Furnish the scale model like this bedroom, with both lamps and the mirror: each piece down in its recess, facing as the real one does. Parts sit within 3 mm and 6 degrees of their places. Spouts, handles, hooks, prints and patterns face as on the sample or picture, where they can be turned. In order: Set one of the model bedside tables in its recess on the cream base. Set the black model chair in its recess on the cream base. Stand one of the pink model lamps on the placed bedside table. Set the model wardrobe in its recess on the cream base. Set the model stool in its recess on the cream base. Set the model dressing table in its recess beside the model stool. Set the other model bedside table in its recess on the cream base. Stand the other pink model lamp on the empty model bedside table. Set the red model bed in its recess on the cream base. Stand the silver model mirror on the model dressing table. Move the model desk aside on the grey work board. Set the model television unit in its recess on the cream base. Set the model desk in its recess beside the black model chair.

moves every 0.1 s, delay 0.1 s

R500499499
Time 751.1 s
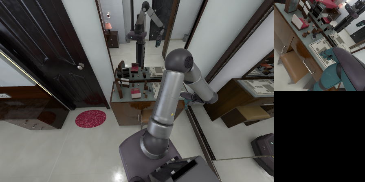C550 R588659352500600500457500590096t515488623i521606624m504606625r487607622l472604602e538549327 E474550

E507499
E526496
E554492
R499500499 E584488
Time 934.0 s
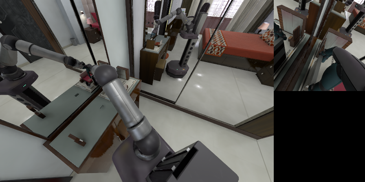C548 R419652427476596511548502588084t515497624i523604625m506588625r490543556l478542551e465564329 E462548

R502498501m500513500r500498507l501498506
R503495500r500499504l500499503
R503490498i501499501
R503485492500500499500m500499500r500500502l500500502
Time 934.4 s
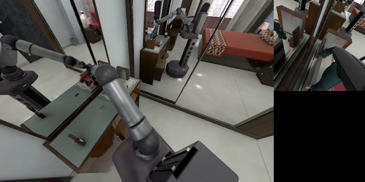C548 R419651428476596511548502588096t515490623i523606624m506606625r490541562l478540556e466564329 E462548

R503481485t500509501i500492502m500494500r500500504l501499504
R501480474500499498500t500515501i500485501m500488500
R499481464500499498500m500488500
R496485453499499497500t500511500i500491499m500488500
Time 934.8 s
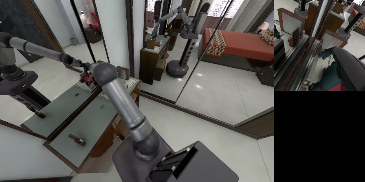C548 R420645422477597511547501588079t515501625i524594626m506597625r490541566l479539560e467559325 E462548

R494488445499499497500t500512500i500490500m500488500
R492491438498499497500t500514500i500488500m500488500
R492493435498499496500t500512500i500488500m500488500e504478465
R491496432498498496500t500509500i500489500m500488500e505481466
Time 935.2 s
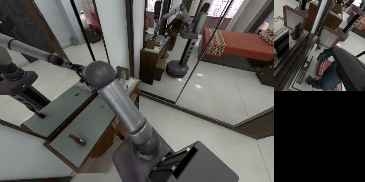C548 R418641403480598509546501589051t515515625i524581626m506582625r490541566l479539560e467551314 E462548

R490498431498498496500t501502500i500498500m500497500r500500499e505483467
R489499430498498496500t500501500i500496500m500496500r500499500
R489500430498499496500t500504499i500497499m500497499r500500499l500500499
R489502430498498496500t501512497i499492499m500492498r500500497l500500498
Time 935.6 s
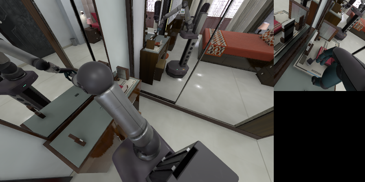C548 R414641380485599507545500590039t515520625i524574626m506574625r490540566l479539560e469544302 E462548

R489502430498498496500t500503500i500498500m500498500r499500500l500501500
R489503430498498496500t500497501i500501501r500500501l500500501
R489504430498499496500
R488504430498499496500i500502500m500501500
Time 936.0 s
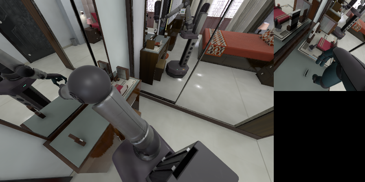C548 R410642356489599505543500590032t515524624i524571626m506571625r490540566l478539559e470541292 E462548

R488505430498498496500
R488505430498498496500
R488505430498498496500
R488506431498499497500
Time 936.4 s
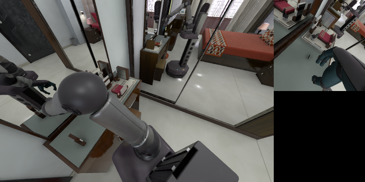C548 R405644332494600503541500591035t515522625i523572625m506572625r490540566l478539560e469540285 E462548

R489506433498499497500
R490506436498499497500e489506486
R490505439498498497500
R491505446
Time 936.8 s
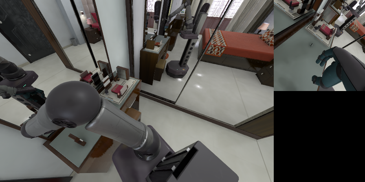C548 R401646310497600501540500592035t515522625i523572625m506572625r490540566l478539560e466542278 E462548

R492505453499499498500
R495504464
R497503474499500499500
R499501485
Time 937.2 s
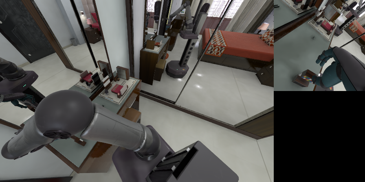C548 R398648294500600501539500592035t515522625i523572625m506572625r490540566l478539560e462544274 E462548

hold
hold
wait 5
R502499501
hold
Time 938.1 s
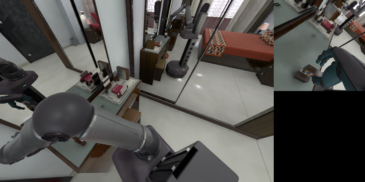C548 R398648292500600500539500592035t515522625i523572625m506572625r490540566l478539560e461545273 E462548

hold
hold
hold
R501505499500499500500
R502510499
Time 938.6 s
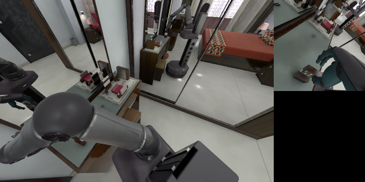C548 R398648292500600500539500592035t515522625i523572625m506572625r490540566l478539560e461545273 E462548

R502513499
R502513500t500506500i500495500m500496500
R501510500
R501508500t500506500i500495500m500496500
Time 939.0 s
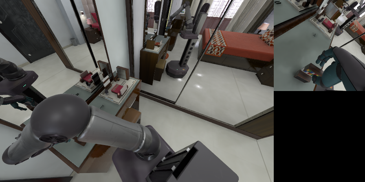C548 R398652292500600500538500592030t515524625i524570625m506570625r490540566l478539560e460546273 E462548

R501505500t500505500i500495500m500496500
R502503500t500505500i500495500m500496500
R502502500t500505500i500495500m500496500
Rt500505500i500495500m500496500
